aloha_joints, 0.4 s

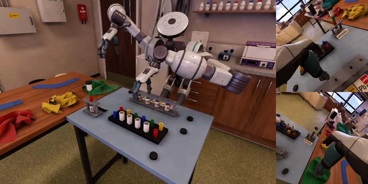R joints 20 134 37 119 102 -57 58, 658 -218 1151, 0 0 -100, 100 0 0, 119, tips 21 -14 152, 30 130 154, 6 130 155. L joints 120 46 -70 118 63 -88 57, 727 106 966, -2 1 -100, -98 17 2, 87, tips 21 -2 154, 34 -109 155, 9 -111 154. Torso joints 285. Camera 1387 544 1374, -73 -52 -45, -59 81 1
[2.094, 0.810, -1.217, 2.058, 1.098, -1.529, 1.004, 0.73, 0.021, -0.002, 0.154, 0.034, -0.109, 0.155, 0.009, -0.111, 0.154, 0.354, 2.344, 0.638, 2.085, 1.787, -1.002, 1.012, 1.00, 0.021, -0.014, 0.152, 0.030, 0.130, 0.154, 0.006, 0.130, 0.155, 0.285]

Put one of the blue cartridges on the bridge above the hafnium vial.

[2.073, 0.691, -1.231, 1.785, 1.138, -1.334, 0.662, 0.50, 0.022, -0.015, 0.153, 0.034, -0.091, 0.155, 0.009, -0.093, 0.154, 0.354, 2.343, 0.638, 2.085, 1.787, -1.001, 1.012, 1.00, 0.021, -0.014, 0.152, 0.030, 0.130, 0.154, 0.006, 0.130, 0.155, 0.285]
